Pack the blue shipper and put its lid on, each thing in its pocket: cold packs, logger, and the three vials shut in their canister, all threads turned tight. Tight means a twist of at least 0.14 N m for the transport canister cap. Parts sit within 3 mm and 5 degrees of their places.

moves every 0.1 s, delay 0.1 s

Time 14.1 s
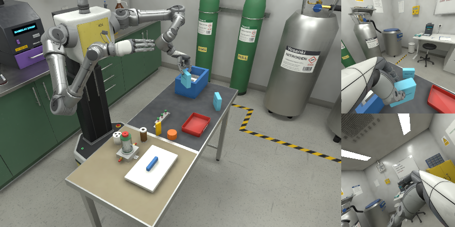C537 R470609531578525558563459434104t509490633i525612635m507613635r489613631e365673493 L527670589525586456413499450015t515473634i516433636m507452568r489455561e510606681

L509493560501475500500t501476493e491488525
L509499559501474500500t501476493
L507507551501475500500t501476493
L505515540501477500500t501476493
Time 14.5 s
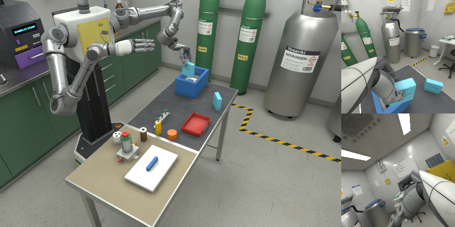C537 R470609531578525558563459434104t509490633i525612635m507613635r489613631e365673493 L532668614538586467436499423015t515473634i516433636m507451568r489454560e506602692

L503518523500483500500t501476493
L501518510500490500500t501476493
L499512502t501476493
L497504500501499500500t501476493
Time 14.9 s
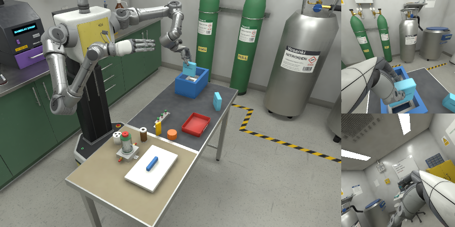C537 R471609531578525558563459434104t509490633i525612635m507613635r489613631e365673493 L533676623544586475452499412015t515473634i516433636m507451568r489454560e506606691

Lt501476493
Lt501476493
Lt501476493
Lt501476493
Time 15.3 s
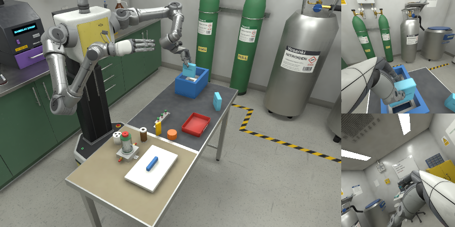C537 R470609531578525558563459434104t509490633i525612635m507613635r489613631e365673493 L533676623544587476453500412015t515473634i516433636m507451568r489454560e507607691

Lt501476493
Lt501476493
Lt501476493
Lt501476493
Lt501476493
Lt501476493
